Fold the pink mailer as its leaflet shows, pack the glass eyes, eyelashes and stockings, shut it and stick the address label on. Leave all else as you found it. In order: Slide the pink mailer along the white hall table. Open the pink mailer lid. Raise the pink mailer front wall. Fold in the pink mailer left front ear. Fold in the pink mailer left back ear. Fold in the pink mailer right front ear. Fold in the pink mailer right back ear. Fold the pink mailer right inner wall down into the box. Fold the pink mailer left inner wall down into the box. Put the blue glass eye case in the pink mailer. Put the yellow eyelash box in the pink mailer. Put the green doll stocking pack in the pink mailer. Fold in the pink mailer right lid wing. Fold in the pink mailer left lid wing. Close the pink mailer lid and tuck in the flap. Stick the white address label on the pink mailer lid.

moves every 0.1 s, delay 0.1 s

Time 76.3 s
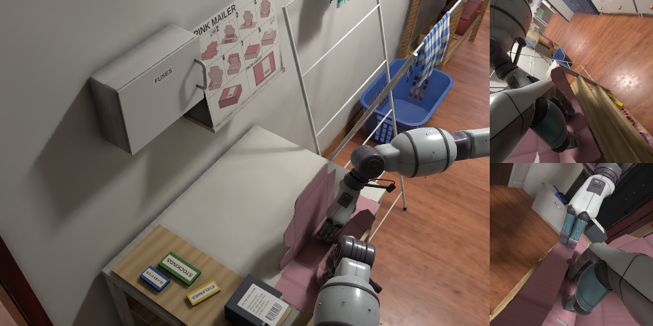C546 R565817492481597511443499418041t521527653i530589654m506589654e696754527 L564814454461591510449488415040t522473653i530411655m506415653e546755318

L492511502m498479507
Ri503512503 Lm499478507
Lm499477507
Lm499476507
Ri503513502 Lm499475507
L493512503
Lm499474506
Ri503514502 L493512503m499473506
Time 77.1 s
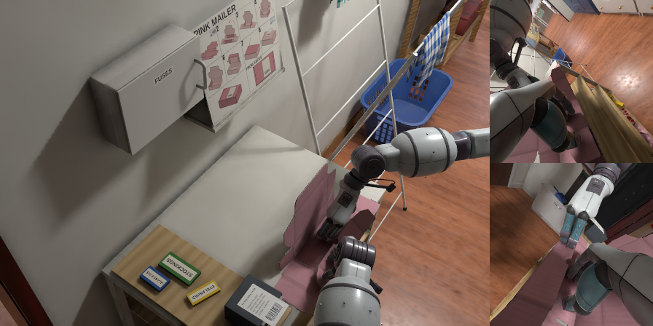C546 R565817492481597511444498417041t521526653i530588655m506589654e697754527 L564814454460591511449488415040t522473653i530411655m506414654e546755317

hold
Lm499472506
L494512503m499472506
Lm499471506
Ri503515501
Lm499471506
Lm499470506
hold
Lm499469505
L494513503m500469505
Lm500469505
Lm500469505
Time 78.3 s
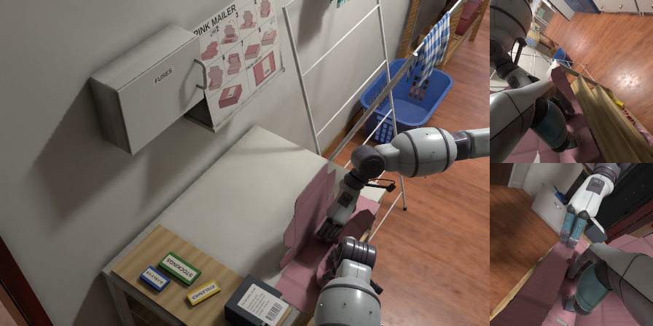C546 R565817492481597511444498417042t521526653i530589654m506589654e697754528 L564814453460591511450488414041t522473653i530411655m506413654e546755317

hold
hold
Ri503515502
Lm500469505
hold
L496513503
hold
Ri502515503
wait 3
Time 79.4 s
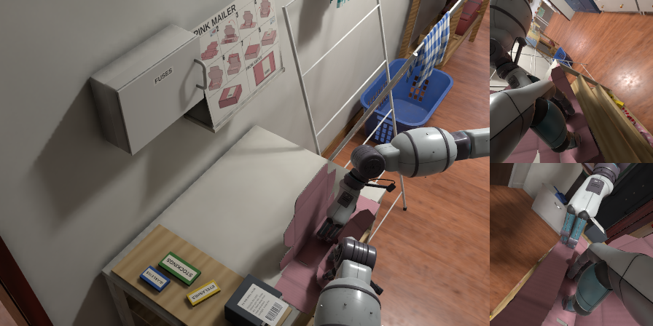C546 R565817492481597511444498417042t521526653i530589655m506589654e697754528 L564814453460591511450488414042t522473653i530411655m506412653e546755316

Ri503516501
hold
L497513503
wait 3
Lm500470506
Ri503516501
L497513503
hold
Lm501471506
Rt500501500
hold
Ri504516502
L498513502
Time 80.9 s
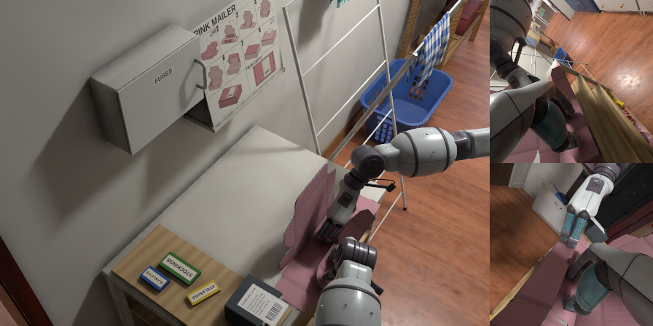C546 R565817492481597511444499417042t521527653i530590654m506589654e697754528 L564814453460591511450488414042t522473653i530411655m506411653e547755316

hold
Ri503516503
Lm501472505
hold
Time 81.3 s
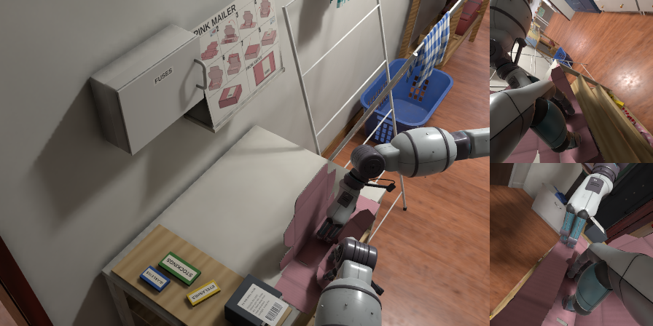C546 R565817492481597511444498417041t521527653i530589655m506589654e697754528 L564814453460591511450488414042t522473653i530411655m506411654e547755316

Ri503516502 L497514502
hold
Ri503516501 L497514502496500499500
hold
Lm501473505
hold
Ri502516501 L498513502
L500507500497500499500
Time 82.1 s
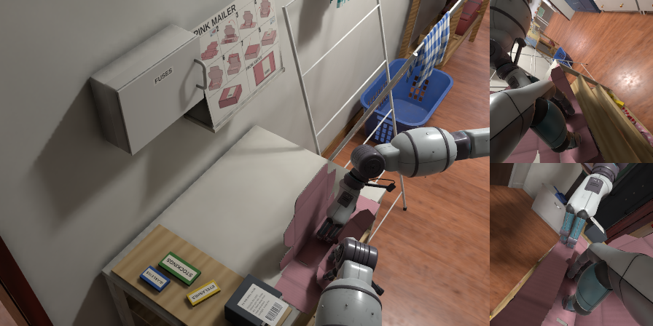C546 R565817492481597511444498417041t521527653i530589655m506589654e697754528 L564814453460591511450488414042t522473653i530411655m506411654e547755316

L502500498499501499500
Rt500499500 L504491494501502499500m501478504
R501515498t500499500 L506484490503503499500m500488502
R501509497503500498500 L508486483505503498500m499496501
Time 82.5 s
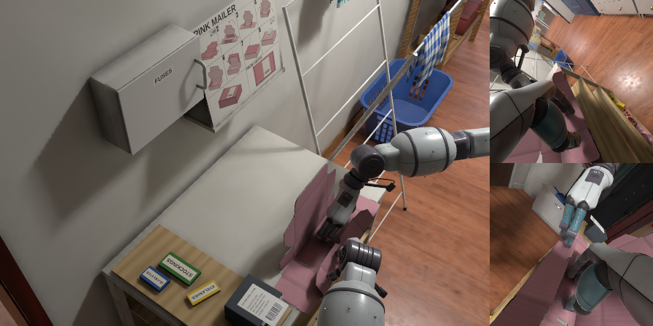C546 R565817492481598511444498417041t521527653i530590654m506589654e697754528 L566810451460591514448490415054t522473653i530411655m507386659e547754313

R501502495503501498500i502515502 L509492476505503497500m499503501
R501497493501506498500 L509498471506503496500m499508500
R502495493499512498500i501505501 L508502468505503495500m499515499
R504496493497519499500i499490499 L504509469503502495500m499517497
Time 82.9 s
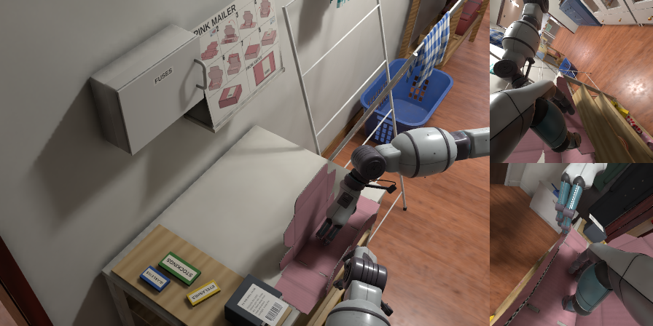C546 R566816490484598512439500421049t521527653i532604656m506589654e697754528 L570806441465591524444500417053t522474653i530411655m506391660e548748300

R506499493494526499500i498486499 L498516472500501496500m500515496
R507502493493529498500i498488498 L492523475497500497500m500511496
R506503493493530499500i499494499 L487526476495499497500
R504504494494531499500 L488522481495499497500
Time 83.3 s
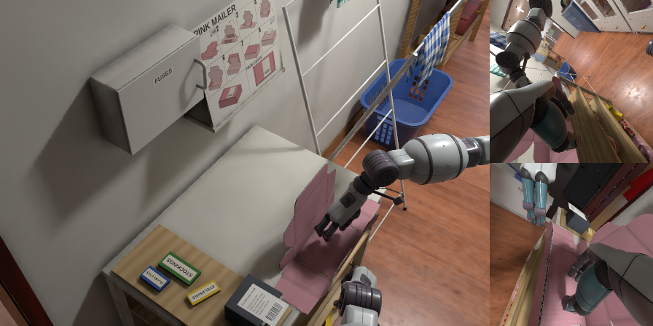C546 R568814487490599509413495450043t521526653i530590655m506589654e704757525 L569812429470592524443502418043t522474653i530411655m506409655e550740287

R503504495495531499500 L492515487
R502504497496531499500 L497509493498500499500
R502505499497530499500 L500505497
R501505499498528499500
